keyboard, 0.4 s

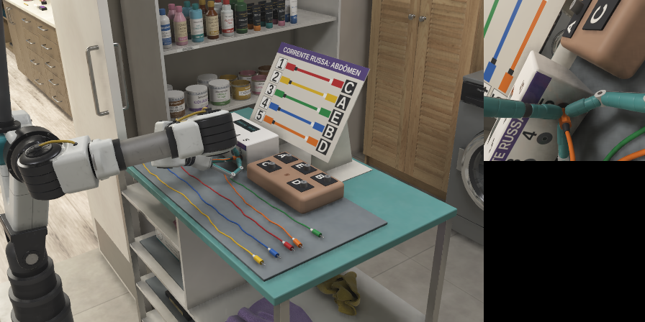R -25 788 1620, 79 32 53, -26 95 -17, 8, tips 0 -9 163, 8 3 166, -12 6 165. Base. Camera 832, -2 44 90, 100 4 0

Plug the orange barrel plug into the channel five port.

> a4 s2 x8 index -1 -1 -1
